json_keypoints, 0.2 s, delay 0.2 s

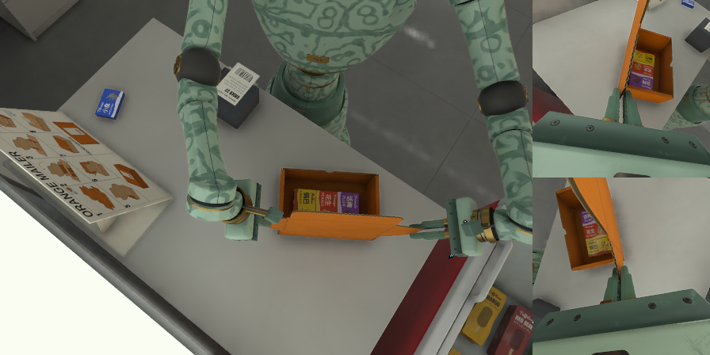R 606 -58 181, -7 43 -90, 99 11 -2, 2. L 567 270 157, 10 -72 -69, -99 -14 0, 8. Base. Camera 771 -34 970, -31 -5 -95, -18 98 1
{"right": {"points": [614.1, -109.2, 288.6, 594.8, -58.9, 180.8, 617.0, -56.5, 180.2]}, "left": {"points": [555.1, 356.7, 239.0, 553.3, 268.3, 156.7, 580.6, 272.2, 156.5]}, "base": [0.0, 0.0, 0.000]}

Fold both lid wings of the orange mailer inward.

{"right": {"points": [614.0, -109.0, 288.5, 593.2, -58.7, 180.8, 618.0, -56.0, 180.2]}, "left": {"points": [554.9, 356.2, 239.7, 554.7, 268.3, 157.2, 579.0, 271.7, 157.1]}}
